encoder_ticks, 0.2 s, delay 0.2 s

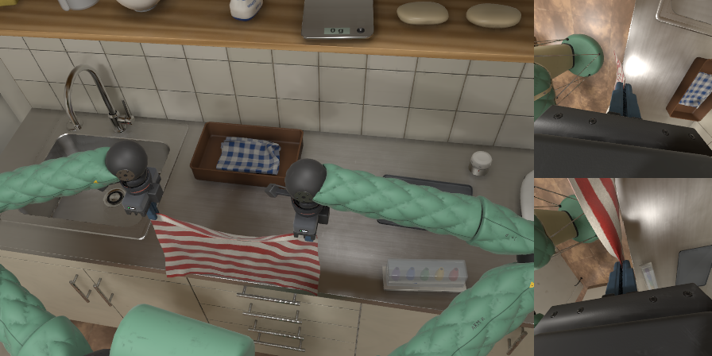R joints 104 48 -73 134 116 -102 1, 483 -138 336, 0 0 -100, 100 -2 0, 3. L joints 120 64 -90 135 -62 100 -18, 489 254 337, 1 0 -100, 100 -2 1, 3. Torso joints 676. Base. Camera -120 -258 1351, 58 20 -79, 20 -98 -10
3237,2597,1218,3572,3373,883,2063,3,3409,2777,1026,3582,1337,3180,1842,3,676,0,0,2048

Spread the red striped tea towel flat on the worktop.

3242,2610,1218,3571,3379,878,2035,6,3413,2774,1029,3583,1353,3179,1861,6,676,0,0,2048
